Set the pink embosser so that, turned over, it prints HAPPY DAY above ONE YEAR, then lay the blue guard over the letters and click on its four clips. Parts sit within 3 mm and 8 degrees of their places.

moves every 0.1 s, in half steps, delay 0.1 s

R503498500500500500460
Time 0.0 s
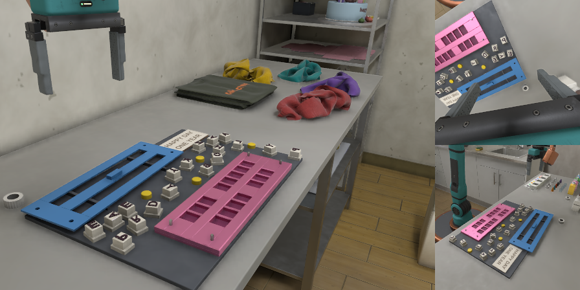C524 R455543393500600500435500424110

R509498508500500500460
R516500523500498500460
R533504550500496500460
R551508580500496500473
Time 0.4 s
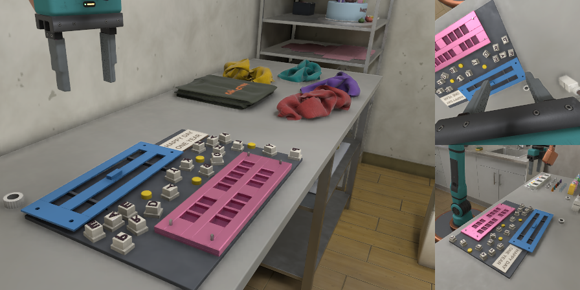C524 R456543395500600500435500424057

R566516605500494500500
R578522622500494500500
R582528629500492500500
R582534629501492501500
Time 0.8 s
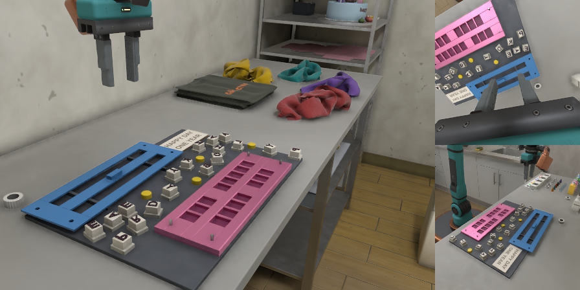C524 R466546412500600499438500422040

R582542629501492501500
R581550627503492500500
R579558626501490499500
R576566623501490499500
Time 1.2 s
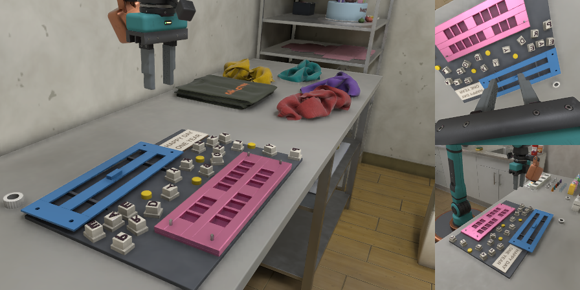C524 R479553432500600499441499419040

R574574621501492499500
R573580615501492499500
R569588611503492500500
R567596607503492500500
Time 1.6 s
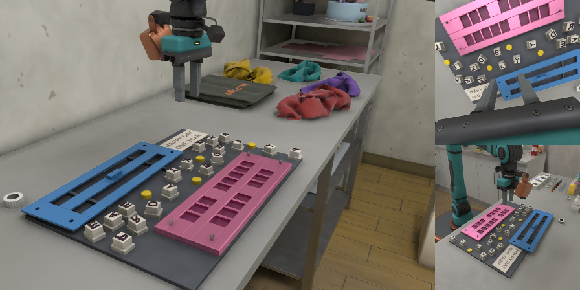C524 R491565452500600499445499416040

R563604600501492501500
R560610594500492500500
R555614587501492499500
R549614579501494499500
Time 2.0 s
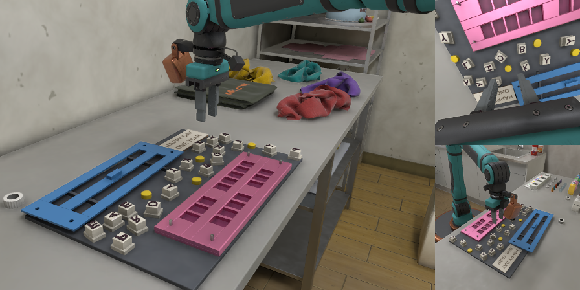C524 R501583469500600499449499414040

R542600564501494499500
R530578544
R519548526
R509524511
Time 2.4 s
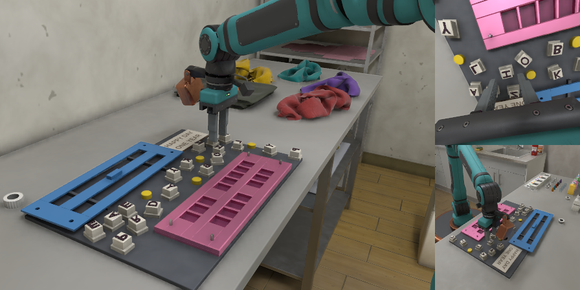C524 R507599479500600499452499412040

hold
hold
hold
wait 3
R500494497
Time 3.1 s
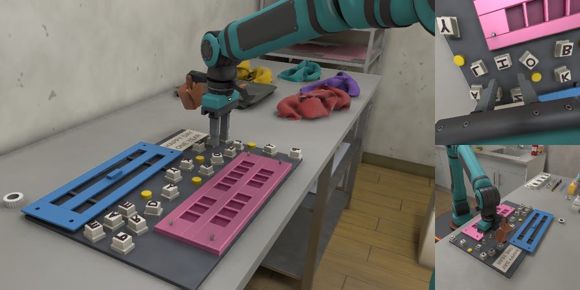C524 R507601480501600500452500412040

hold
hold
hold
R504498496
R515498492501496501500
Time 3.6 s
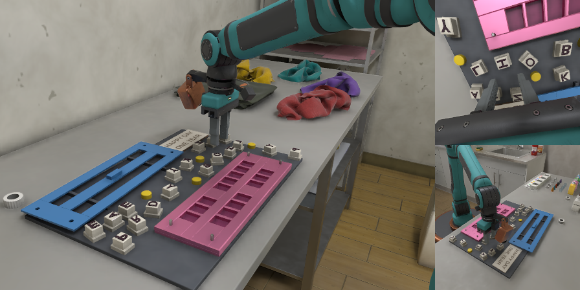C524 R507600480501600500452500412040

R528498485501492501500
R538496480500488500500
R540498480500488500500
R531500485
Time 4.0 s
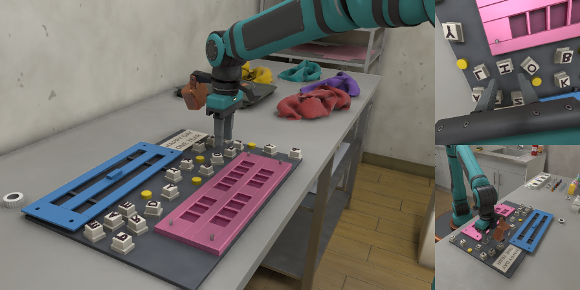C524 R511600478500600500455500411040

hold
R505498494500498500500
hold
hold
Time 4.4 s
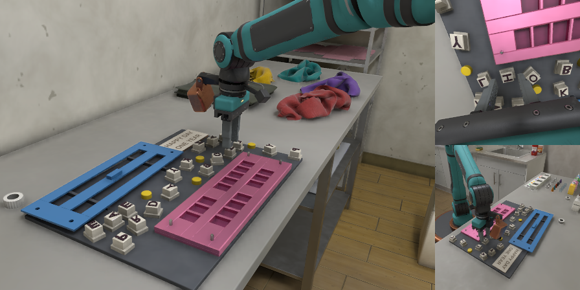C524 R514601477500600500458500409040

hold
R501512499
R501528499
R501536499
R501530499
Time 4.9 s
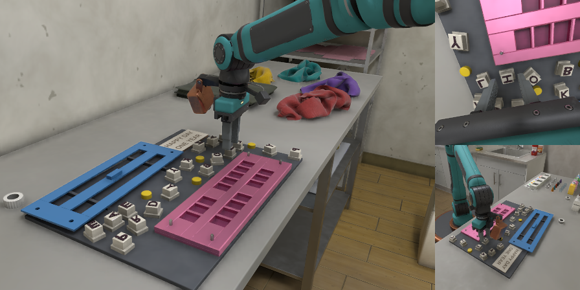C524 R515603477500600500459500409040

hold
R500508497
R500502497
hold
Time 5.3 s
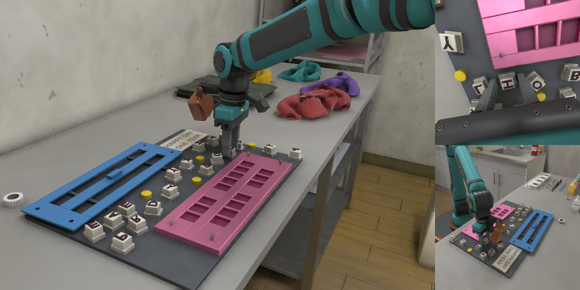C524 R515607477500600500459500409040

hold
hold
R501496499500500500460
hold
hold
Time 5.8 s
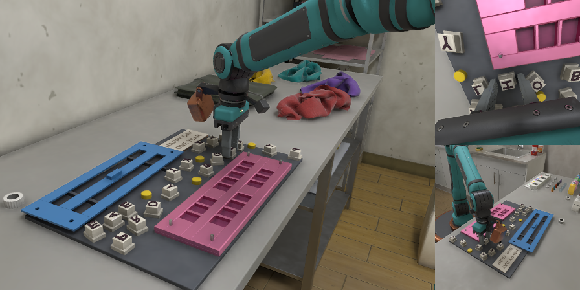C524 R515607477500600500459500409030

hold
R500486497
R500466497
R501446496500506500500
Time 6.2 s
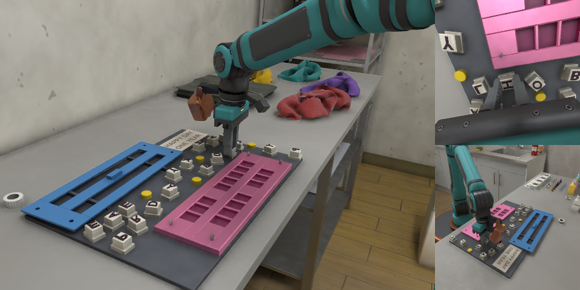C524 R515606477500600500459500409022

R504436493500516500500
R508442486500536500500
R513458477500558500500
R517478470500580500500
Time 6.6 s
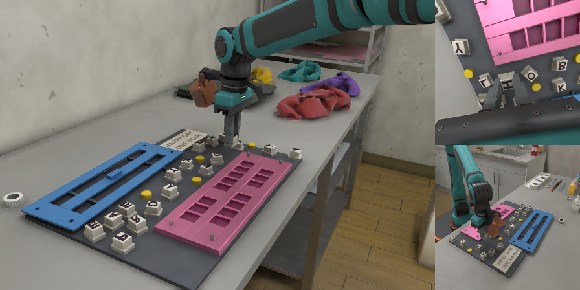C524 R515597475500600500448500415022

R520488464500594500500
R521494462500600500500
R523496461501604499500
R523498461501604499500
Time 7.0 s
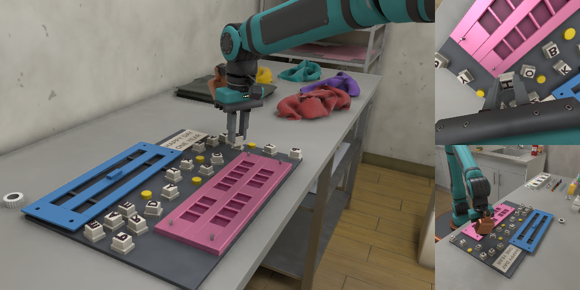C524 R518595470500600500413499452022

R521498460500606500500
R520498461500604500500
R521500462500600500500
R519506468500586500500
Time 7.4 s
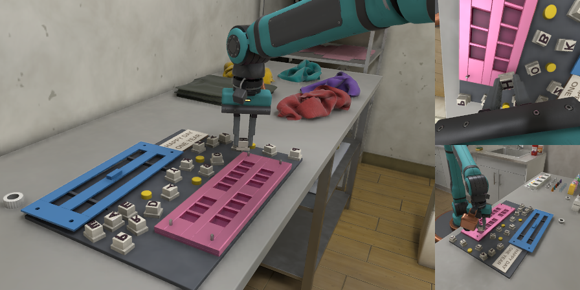C524 R522595464500600500400500509022

R516516474500566500500
R511518483500544500500
hold
R503506494
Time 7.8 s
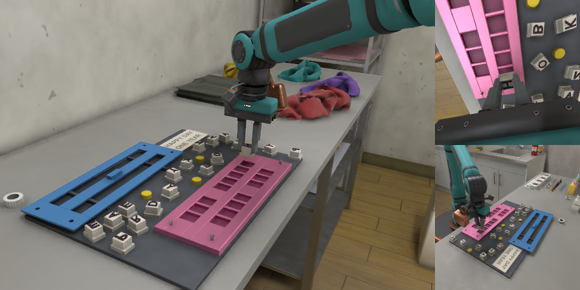C524 R524598460500600500410500544022

R500500497500504500500
hold
hold
hold
R501514499
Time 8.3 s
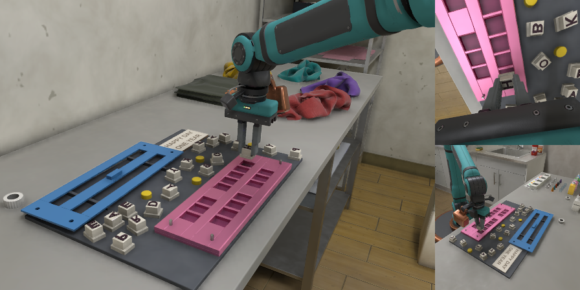C524 R524599460500600500411500546022

R501528499
R501534499
R501530499
R501520499
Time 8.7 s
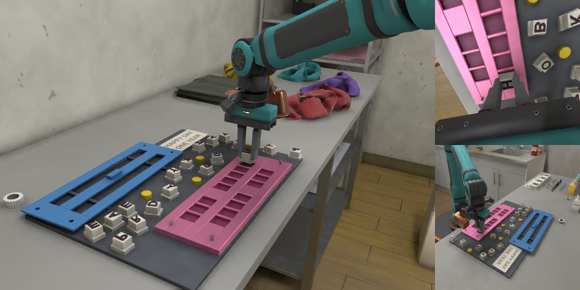C524 R524602460500600500411500546022

R501514499
hold
hold
hold
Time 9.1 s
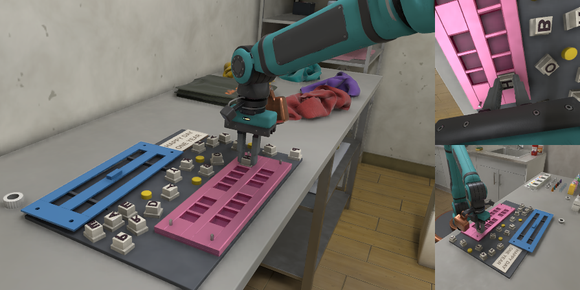C524 R525605460500600500411500546022

R500498497500500500517
hold
hold
hold
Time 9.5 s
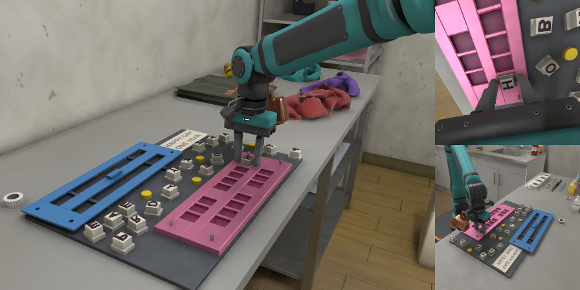C524 R524605460500600500411500546039

R501494499
R501476499
R501456501500502500500
R496446513500504500500
R490450531500506500500
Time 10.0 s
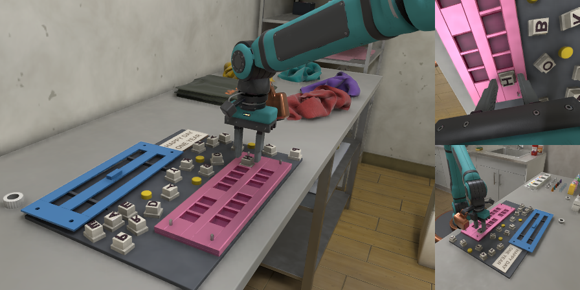C524 R524601460500600500412500547039

R478466564500512500500
R469482597500516500500
R460494622500522500500
R458498633500524500500
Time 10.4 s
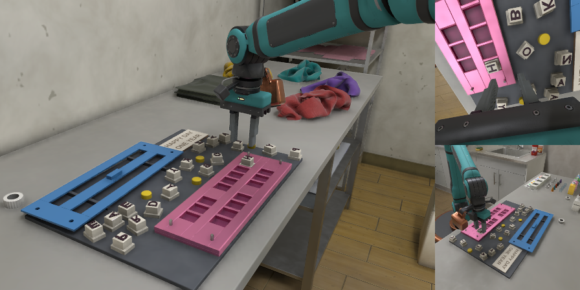C524 R521596471500600500415500552039

R457504635500524500500
R461510627500522500500
R468520604503518500500
R477524574503514500500
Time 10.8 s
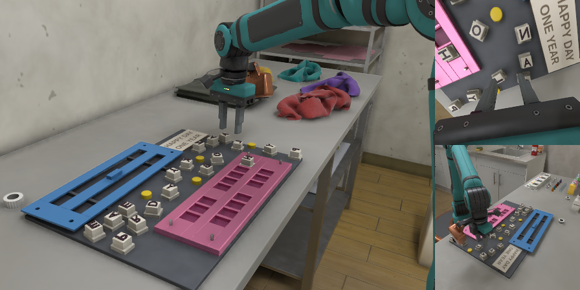C524 R514597493500600499423501563039

R486518542
hold
hold
hold
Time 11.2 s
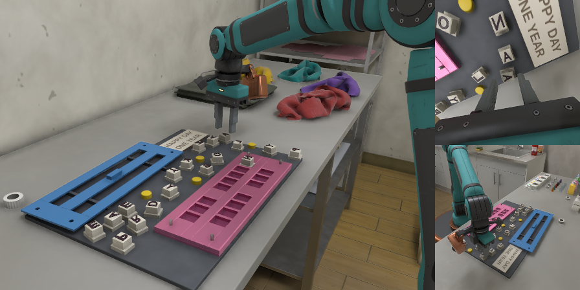C524 R512601501500600500426500567039

hold
R500514497
R500530497
R500536497
R499530499
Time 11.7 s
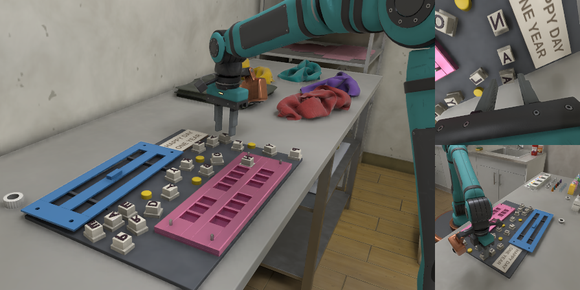C524 R511604501500600500426500567039

hold
R500506497
hold
hold
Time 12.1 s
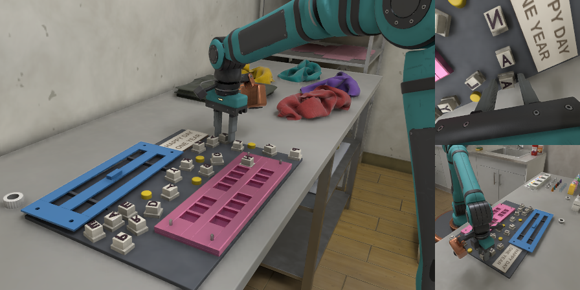C524 R511607501500600500426500567039

hold
R500498497500500500461
hold
hold
hold
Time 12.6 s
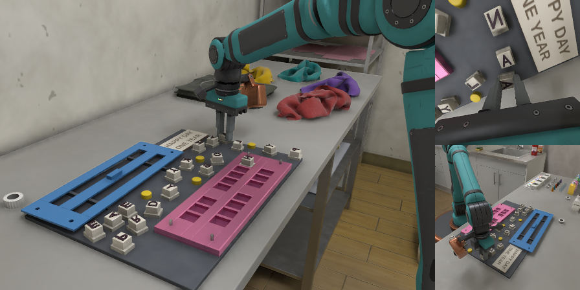C524 R511607501500600500426500567022

R501486499
R501466499
R503446491500498500500
R505434477500496500500
R508442453500492500500
